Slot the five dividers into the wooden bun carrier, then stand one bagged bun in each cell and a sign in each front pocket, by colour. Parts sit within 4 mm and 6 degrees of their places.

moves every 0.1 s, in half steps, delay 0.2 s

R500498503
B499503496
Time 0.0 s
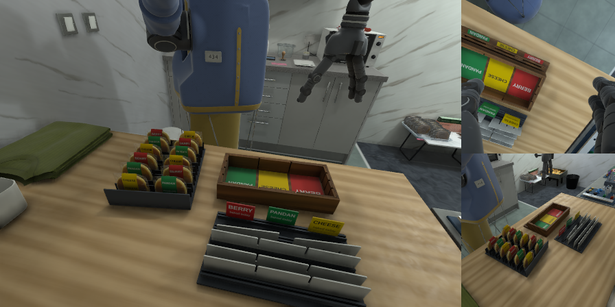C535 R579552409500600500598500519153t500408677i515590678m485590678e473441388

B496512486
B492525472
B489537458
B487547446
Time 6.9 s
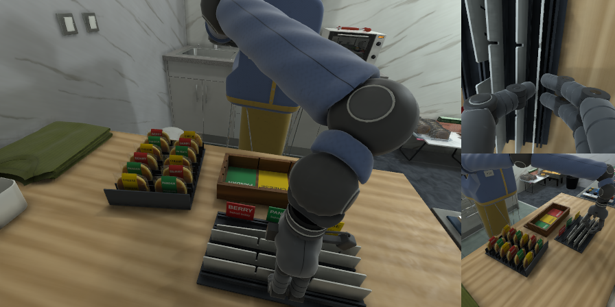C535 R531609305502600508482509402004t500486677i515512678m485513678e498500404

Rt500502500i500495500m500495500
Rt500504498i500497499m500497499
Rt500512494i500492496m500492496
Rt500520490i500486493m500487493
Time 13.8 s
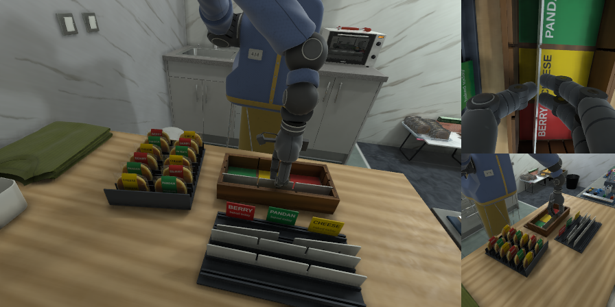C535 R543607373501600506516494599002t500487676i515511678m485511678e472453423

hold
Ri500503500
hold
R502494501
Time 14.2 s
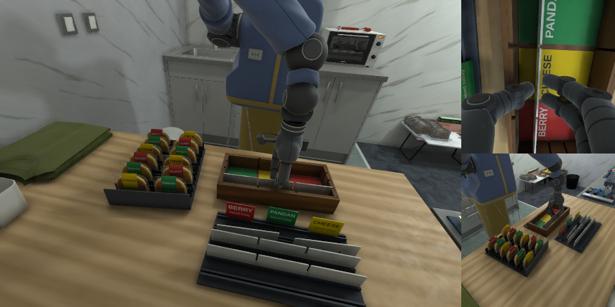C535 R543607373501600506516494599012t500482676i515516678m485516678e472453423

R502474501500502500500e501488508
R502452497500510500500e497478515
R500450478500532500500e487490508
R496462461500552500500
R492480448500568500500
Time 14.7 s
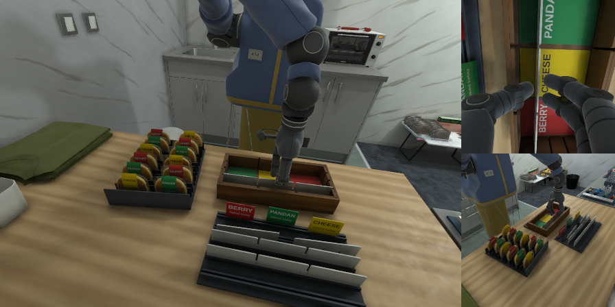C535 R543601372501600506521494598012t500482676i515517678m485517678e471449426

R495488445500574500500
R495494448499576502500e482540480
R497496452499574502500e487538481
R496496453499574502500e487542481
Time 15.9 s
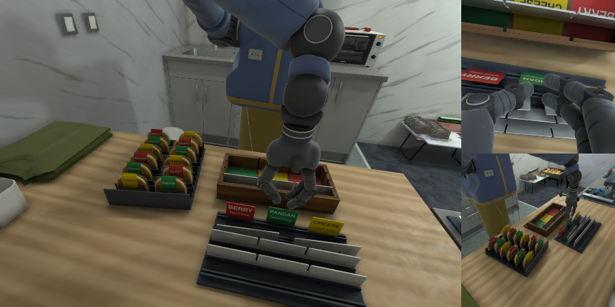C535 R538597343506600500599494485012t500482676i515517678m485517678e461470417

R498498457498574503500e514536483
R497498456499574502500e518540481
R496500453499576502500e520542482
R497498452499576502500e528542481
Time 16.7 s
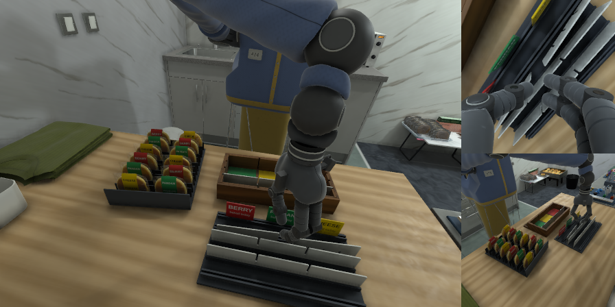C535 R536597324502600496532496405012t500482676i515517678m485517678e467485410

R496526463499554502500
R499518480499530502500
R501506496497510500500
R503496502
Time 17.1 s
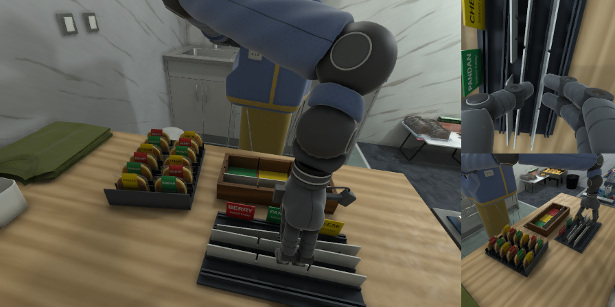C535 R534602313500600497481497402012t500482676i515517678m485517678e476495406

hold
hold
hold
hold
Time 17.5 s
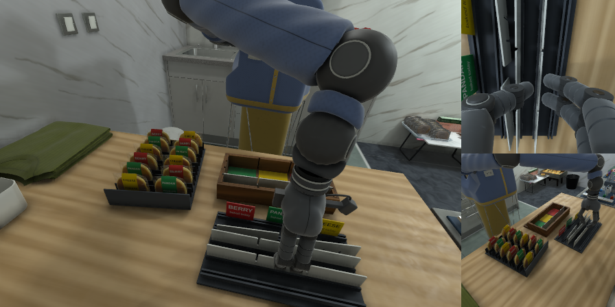C535 R534602313500600496480496402012t500482676i515517678m485517678e475495406

R503496500
hold
hold
hold
R498504496507500500500e535508495
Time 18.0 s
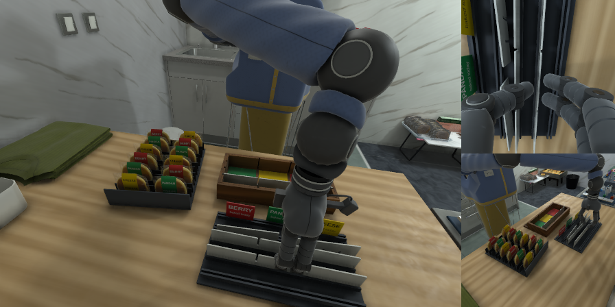C535 R534602312500600496480496402012t500482676i515517678m485517678e475495406

R495510489510500500500e555512492
R500518490508500499500e549512493
R501524496e529518493
R497522500e516518494
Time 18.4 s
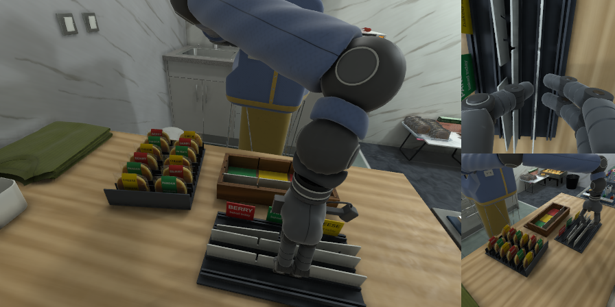C535 R534604311500600501480501402012t500482676i515517678m485517678e482496405

R499518502500500500500
R500510503
hold
hold
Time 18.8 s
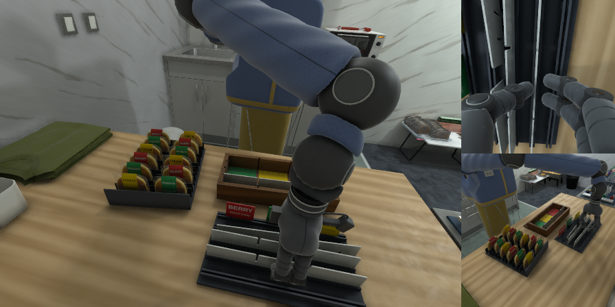C535 R533609310501600502480502402012t500482676i515517678m485517678e483498405

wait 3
R500498503
hold
hold
Rt500504500i500496500m500496500
Ri500495500
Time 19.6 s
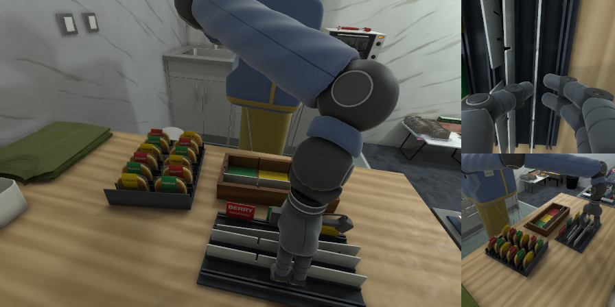C535 R533609311501600502480502402012t500482676i515517678m485517678e483498405

Rt500504500i500495500m500496500
Rt500504500i500495500m500495500
Rt500504500i500495500
Rt500502500i500495500m500495500
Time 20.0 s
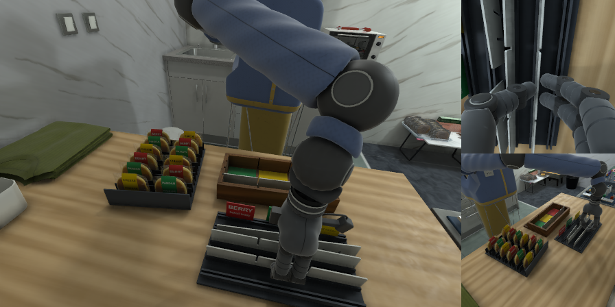C535 R533609311501600502480502402003t500486676i515512678m485512678e483498405

R500494503t500501500i500499500m500499500
R502476504t500508496i500494497m500495497
R502454504t500516492i500488494m500489495
R500430503500498500500t500521489i500484492m500485493
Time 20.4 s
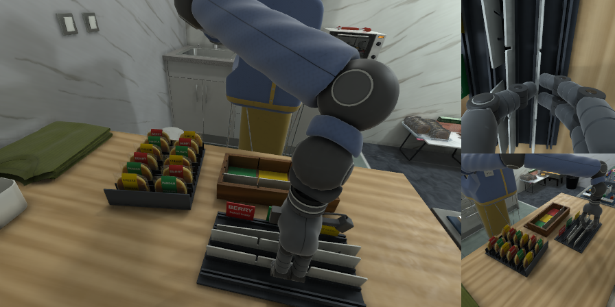C535 R533608311501600502480502402000t500487677i515510679m485510678e483498405

R501418506500494500500e520448509
R503428519500476500500e510430517
R505444538500456500500e491430520
R507464553498440499500e468442521
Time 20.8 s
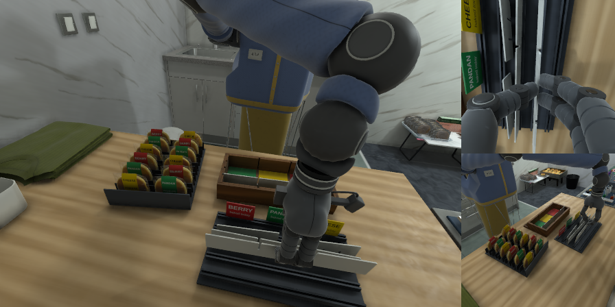C535 R534593312500600501488501401000t500489676i515509678m485509677e483485408

R506476561498432499500e461450521
R509488565500430497500e457464519
R508490562500430497500e462472515
R508494559501428498500e469472517
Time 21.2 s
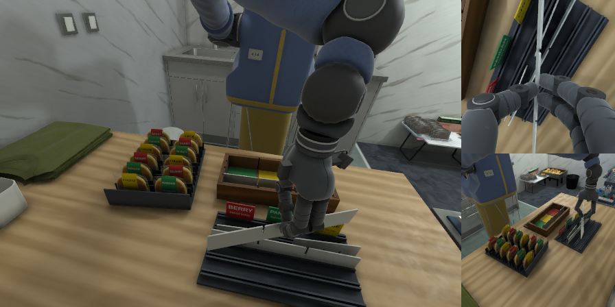C535 R535588322500600500528500404000t500489676i515509678m485509677e476475412

R510494556501428498500e480468518
R508494555501430498500e482466519
R508496555501430498500e485468519
R508494552501430496500e487468518
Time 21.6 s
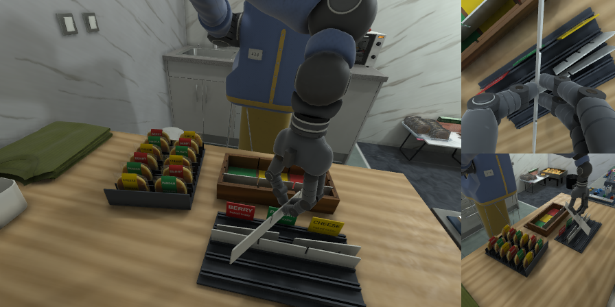C535 R537587335502600500576499435000t500489676i515509678m485509677e468465418

R508496552502430497500e492470519
R506496551501428498500e497470518
R509496550501428498500e500468517
R509496550502430497500e503468517
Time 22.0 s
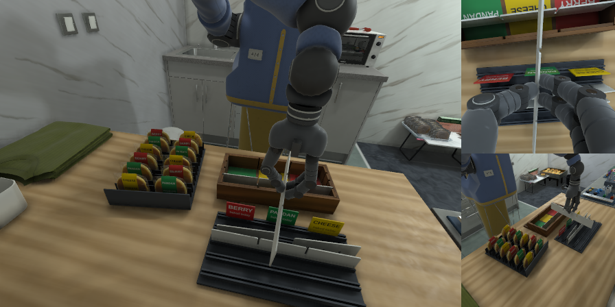C535 R538587346503600501598497481000t500489676i515509678m485509677e466457422

R508496552502430497500e507468517
R508496552502428497500
R508494552503428500500
R509494553503430500500
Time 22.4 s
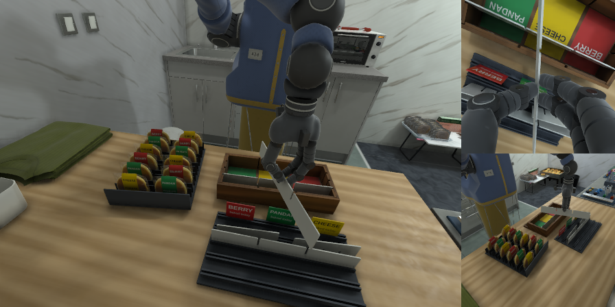C535 R539586356504600503595495532000t500489676i515509678m485509677e466449427

R513494555503430500500e522464520
R509496560504430498500e524464522
R509498560503428500500e527464521
R510504563503430500500e528468520
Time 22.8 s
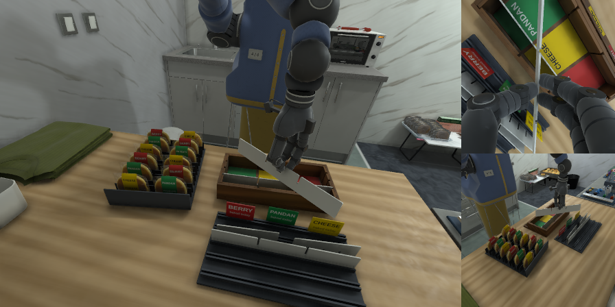C535 R541586366502600506571495570000t500489676i515509678m485509677e469443430

R510510566503432500500e530474516
R509520553503442500500e527486507
R506526536503456500500e524500497
R505518518503478500500
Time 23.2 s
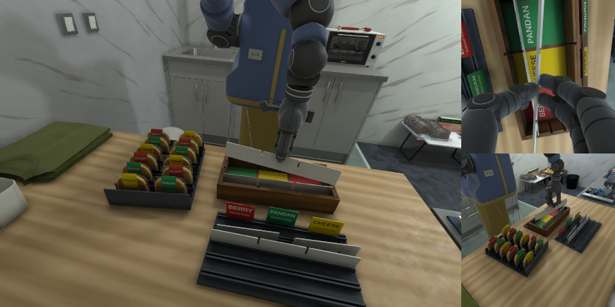C535 R542588379499600507529493595000t500489676i515509678m485509677e475435435

hold
R502498501500500500500
hold
hold
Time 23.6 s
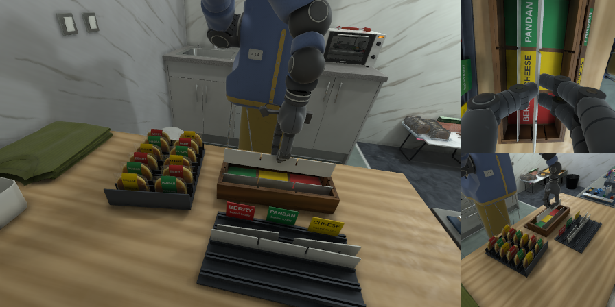C535 R543591382498600508515492599000t500489676i515509678m485509677e478435435

R504504501
R504510501
R503514502
R503512502
R506510502e496516488
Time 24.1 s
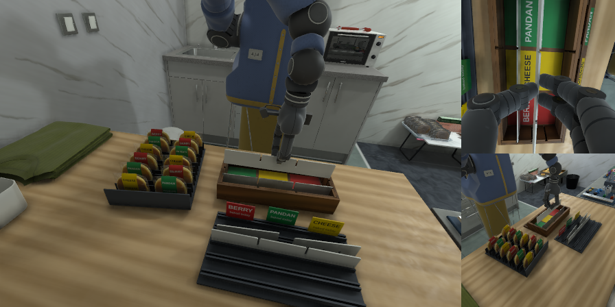C535 R543593382498600508515492599000t500489676i515509678m485509677e478436434

R506510502e490524483
R506514502498502499500e481530479
R502518501e476532478
R499524502500500497500
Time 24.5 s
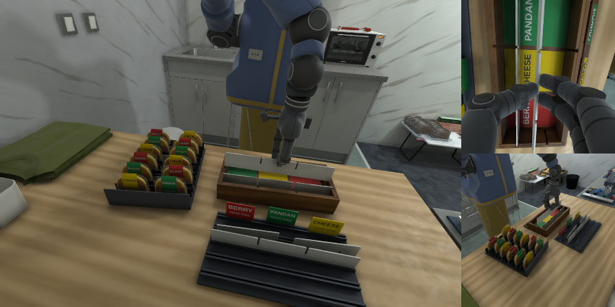C535 R543595382498600508515492599000t500489676i515509678m485509677e478438432

R499528502500500497500
R499532502498500496500
R500534503
R500530503
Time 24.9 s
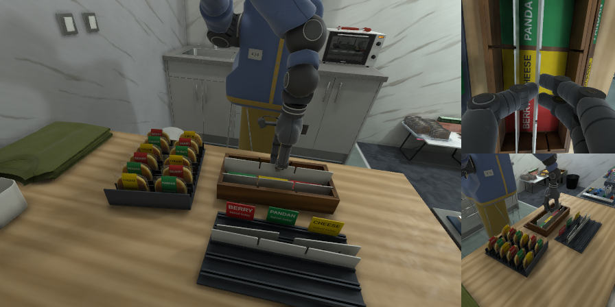C535 R543600382500600508516492598000t500489676i515509678m485509677e473444429

R503522502
R502512501500500500500
hold
hold
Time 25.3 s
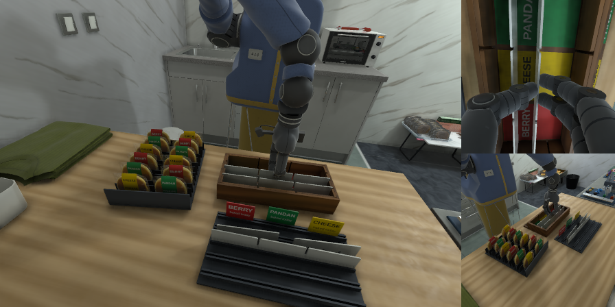C535 R543607382501600507515493599000t500489676i515509678m485509677e472449426

hold
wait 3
R504500501
hold
Rt500518491m500485493
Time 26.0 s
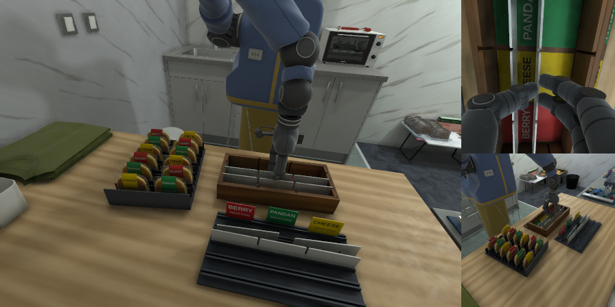C535 R543608382501600507515493599000t500489676i515509678m485509677e472449426

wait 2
Rt500509496i500492497m500492497
Rt500501500i500499500m500500501
Rt500499500i500501500m500502500
Rt500498500i500503500m500503500
Rt500496499i500504499m500504499
Rt500495500i500506500m500505500
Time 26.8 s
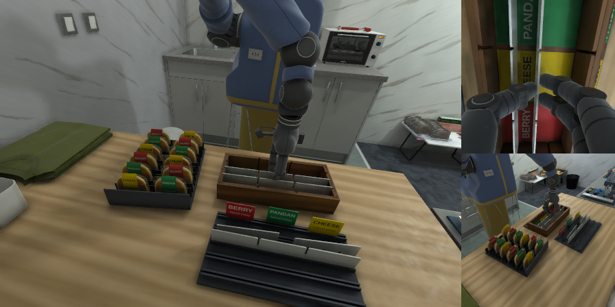C535 R543608382501600507515493599001t500487676i515510678m485511678e472449426

Rt500495500
Rt500497501m500503501
R502484501i500502500
R503460500
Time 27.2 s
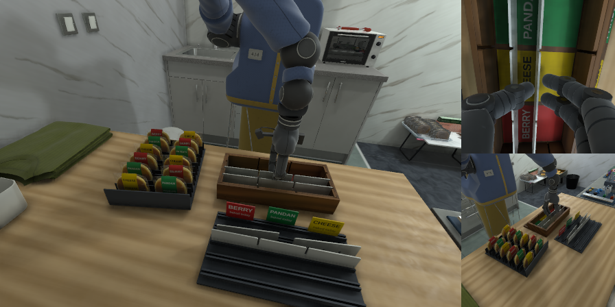C535 R543608382501600507515493599011t500482676i515516678m485515678e472449425

R503446492500510500500m500501500e492474519
R501450481500530500500e485488511
R498466464500550500500e477508498
R497480449500564500500e474526489
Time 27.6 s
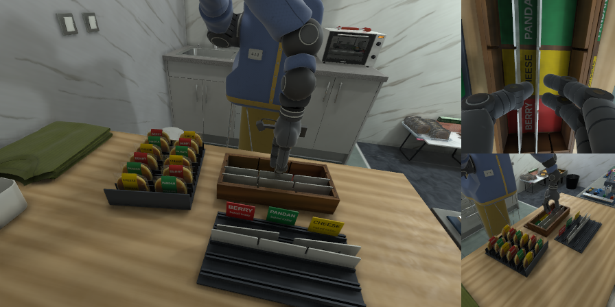C535 R543599381502600507524493597013t500482676i515517678m485517678e470445429

R497490444499570502500
R500494448499572502500
R499494453499572502500
R499498456499570502500e485538480
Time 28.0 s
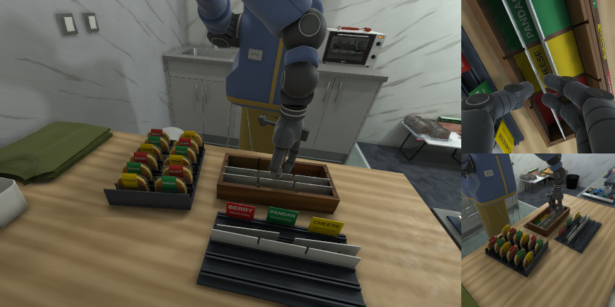C535 R542596369505600505567493574013t500482676i515517678m485517678e465451426

R498500457498570503500e491534481
R501500457498570503500e491536481
R500500458499570502500e491540481
R500500458499570502500e494538481
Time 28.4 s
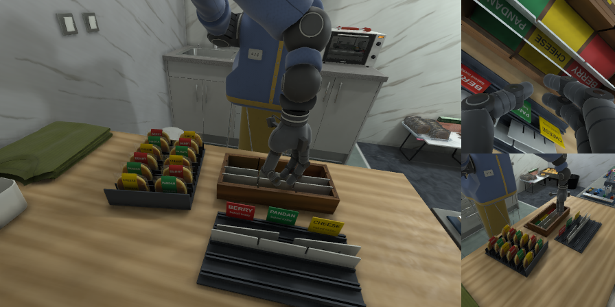C535 R541596360505600502595494532013t500482676i515517678m485517678e462458423

R500498458499570502500e497538481
R500498461499572502500e501538481
R499500460499572502500
R501498460499570502500
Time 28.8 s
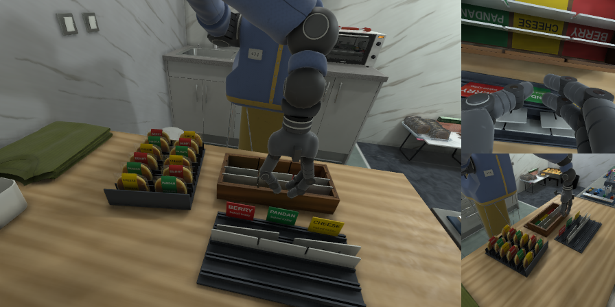C535 R540597352505600500599495488013t500482676i515517678m485517678e461463420

R500498458500570503500
R500500458500570503500e519536479
R498500457500570503500e520532482
R500498458499570502500
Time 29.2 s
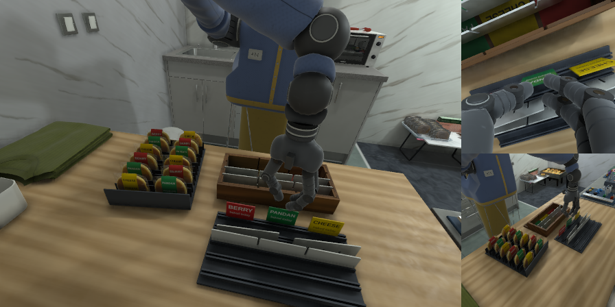C535 R540597343504600499580496440013t500482676i515517678m485517678e461471417

R499500456499570502500
R499500453499570502500
R500504448500572503500e537542479
R499506446500572503500e541542480
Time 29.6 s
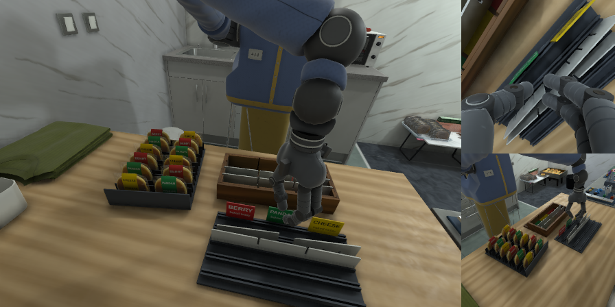C535 R539597334502600498540497409013t500482676i515517678m485517678e464478413

R500516451499566502500e539548479
R499524460499556502500e533550481
R498522474499538502500
R501510488
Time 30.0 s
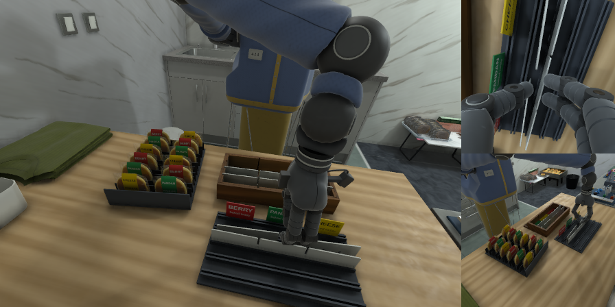C535 R538600323500600499492499400013t500482676i515517678m485517678e471486409

hold
R502496504498500499500
hold
R502498501500500500500
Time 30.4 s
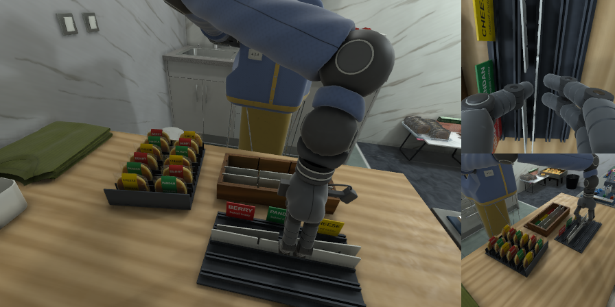C535 R538602321500600498480498402013t500482676i515517678m485517678e473491408

R502498501
hold
hold
hold
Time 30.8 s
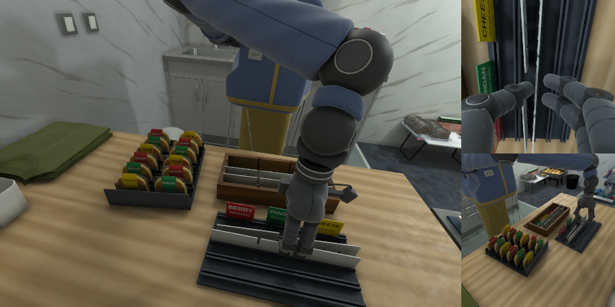C535 R538602321500600498480498402013t500482676i515517678m485517678e473491407

R500496503
hold
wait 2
R502512501
R503528500
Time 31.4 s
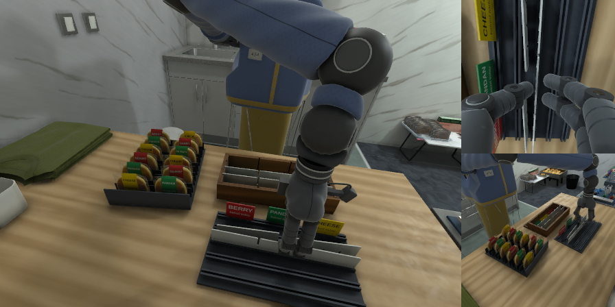C535 R538602321500600498480498402013t500482676i515517678m485517678e473490408

R503534500
R500526500
R502514501
hold
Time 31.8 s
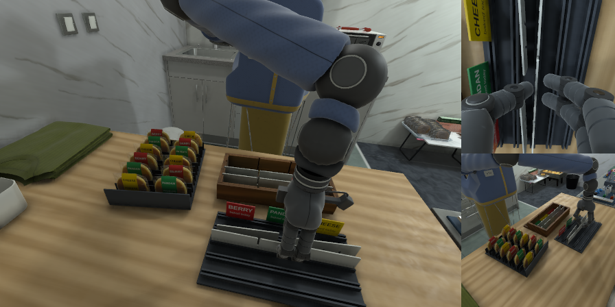C535 R538607320500600499480499402013t500482676i515517678m485517678e473494407

hold
hold
Rt500505500i500496500m500495500
hold
R500498503t500505500i500495500m500495500
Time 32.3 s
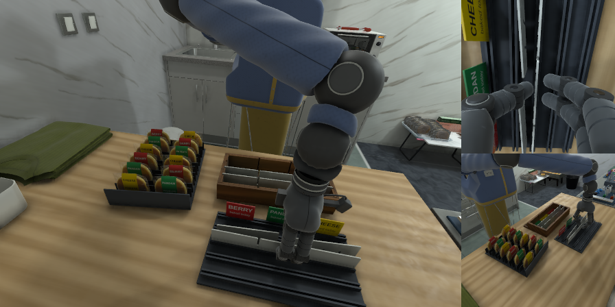C535 R538609320500600498480498402013t500482676i515517678m485517678e473495406

Rt500505500i500495500m500495500
Rt500505500i500495500m500495500
Rt500505500i500495500m500495500
R502498501t500504498i500498499m500497498
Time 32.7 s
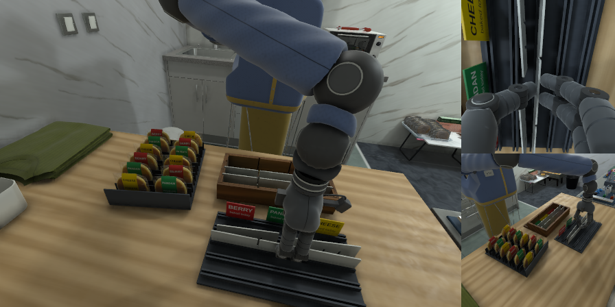C535 R538609320500600498480498402001t500488677i515511678m485511678e473495407

Rt500511494i500492496m500491495
Rt500518490i500486493m500485493
Rt500520489i500485492m500484492
R502484501i500485493m500484493
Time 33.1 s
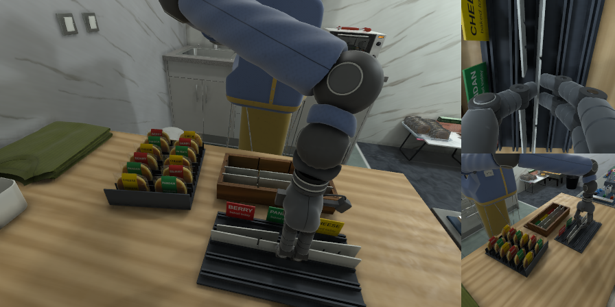C535 R538609320500600498480498402000t500489676i515510678m485510678e473495407

R502462501t500519490
R502434501500496500500e506462509
R502410504500490500500e508446513
R501404516499474502500e499436519
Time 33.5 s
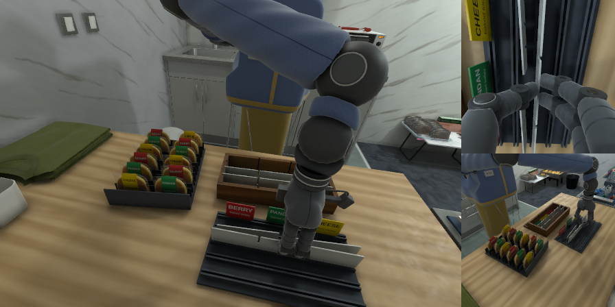C535 R538602320500600498481498402000t500490676i515509677m485510678e473491408

R504420537500452500500e484436523
R504446554500434500500e470442525
R504468564500426500500e463452525
R503482566500424500500e464460524
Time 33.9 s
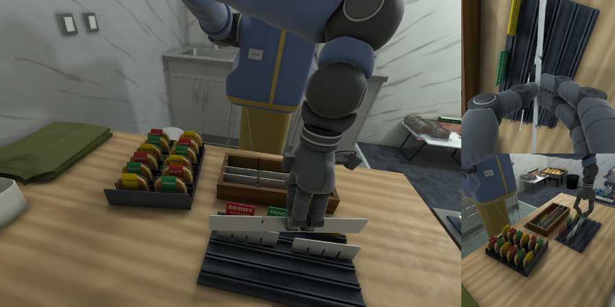C535 R538586327501600497512497401000t500490676i515509677m485510678e469476413

R506490565501424498500e468464521
R505494562501424498500e473468520
R505496559501426498500e477472518
R503498558501426498500e482472519
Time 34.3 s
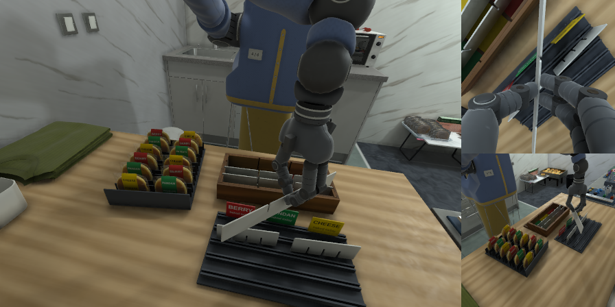C535 R539584340503600497562496422000t500490676i515509677m485510678e462467418

R504498557501426498500e487470518
R504498557503424500500e490472518
R505498555503424500500e494472515
R505498555502424497500e496472517
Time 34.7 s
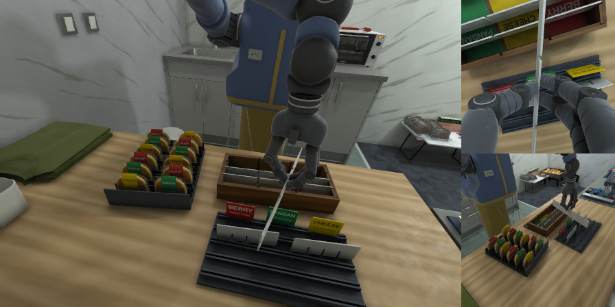C535 R539584350504600498591495459000t500490676i515509677m485510678e459462422

R505498555502426497500e500470517
R504498557503426500500
R505498555503426500500
R507498556503424500500
